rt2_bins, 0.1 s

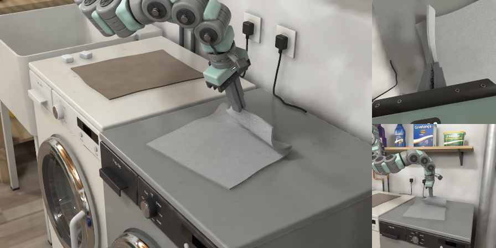R 515 210 124, -13 37 -92, 29 -87 -39, 4. Base. Camera 1675 -473 749, -81 38 -45, 42 91 0

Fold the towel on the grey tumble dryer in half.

0 133 112 123 134 130 128 241 128 128 128
